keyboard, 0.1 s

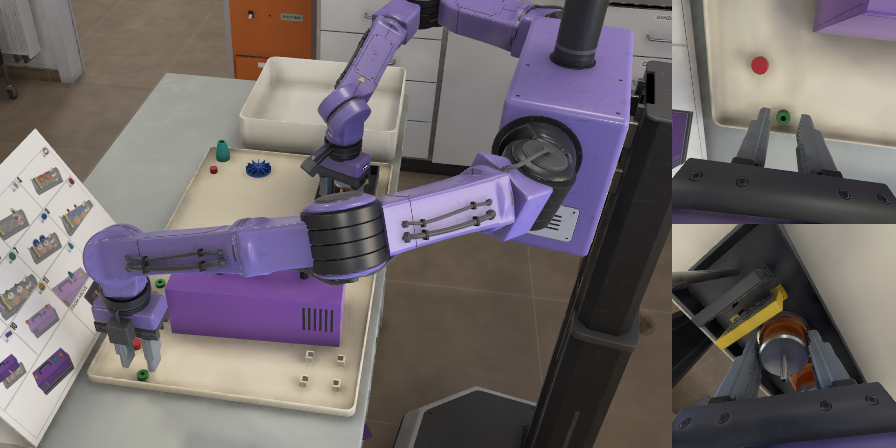R 29 821 1106, 0 100 0, -85 0 52, 52. L -280 839 728, 0 100 0, 98 0 -18, 31. Base. Camera 1742, 1 62 79, 100 -2 0

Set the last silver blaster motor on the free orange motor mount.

R> z7 L> f7
